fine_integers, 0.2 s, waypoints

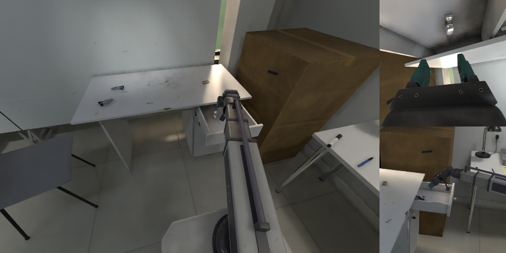R 700 -217 802, 62 -18 -76, 30 95 1, 59. Camera 34 152 1355, 68 -16 -71, -22 -97 0
70015,-21699,80231,3823,24151,-1190,5910

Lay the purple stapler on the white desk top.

74449,-20694,79712,4794,24450,-1497,5910
